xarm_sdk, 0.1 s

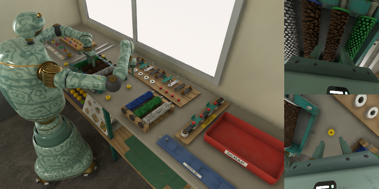R 531 -308 111, -1 1 -100, 70 -71 -1, 48. L 464 66 65, -1 0 -100, 0 100 0, 56. Base. Camera -142 -1180 888, 51 56 -66, 73 -68 -2
right.set_servo_cartesian([531.3, -307.8, 111.2, -179.4, 0.2, 44.7])
right.set_gripper_position(369)
left.set_servo_cartesian([464.2, 65.7, 65.0, 180.0, -0.6, 179.8])
left.set_gripper_position(436)
base.move(0.0, 0.0, 0.0)

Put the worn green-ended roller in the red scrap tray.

right.set_servo_cartesian([531.2, -307.6, 111.4, -179.4, 0.2, 44.7])
left.set_servo_cartesian([463.4, 65.8, 46.3, 180.0, -0.5, 179.7])
base.move(-0.1, 0.0, 0.0)
